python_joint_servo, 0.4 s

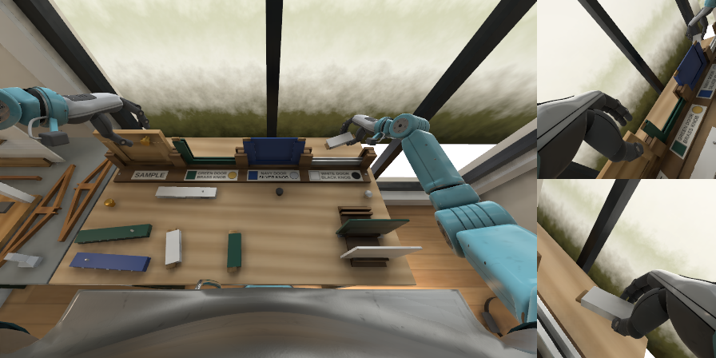R joints 44 32 -22 66 58 -47 -15, 654 -304 84, 20 21 -96, 94 25 25, 32, tips 15 24 124, 24 72 125, 6 70 125. L joints 25 68 -5 120 70 -65 10, 483 338 261, 19 -8 -98, -91 37 -21, 43, tips 15 -18 124, 23 -76 126, 6 -76 125. Torso joints 328. Base. Head 0 56. Camera 132 0 572, 56 0 -83, 0 -100 0
right.servo_j([0.772, 0.554, -0.391, 1.154, 1.020, -0.823, -0.263])
right.gripper.move(0.032)
right.move_thumb(0.015, 0.024, 0.124)
right.move_index(0.024, 0.072, 0.125)
right.move_middle(0.006, 0.070, 0.125)
left.servo_j([0.434, 1.188, -0.082, 2.096, 1.225, -1.131, 0.176])
left.gripper.move(0.043)
left.move_thumb(0.015, -0.018, 0.124)
left.move_index(0.023, -0.076, 0.126)
left.move_middle(0.006, -0.076, 0.125)
torso.move(0.328)
base.move(0.000, 0.000, 0.000)
head.move(0.000, 0.978)

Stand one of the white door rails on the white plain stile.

right.servo_j([0.605, 0.767, -0.420, 1.484, 1.191, -0.645, -0.731])
right.gripper.move(0.017)
right.move_thumb(0.016, 0.039, 0.121)
right.move_index(0.023, 0.063, 0.123)
right.move_middle(0.006, 0.063, 0.123)
left.servo_j([0.434, 1.188, -0.083, 2.096, 1.224, -1.131, 0.177])
left.gripper.move(0.044)
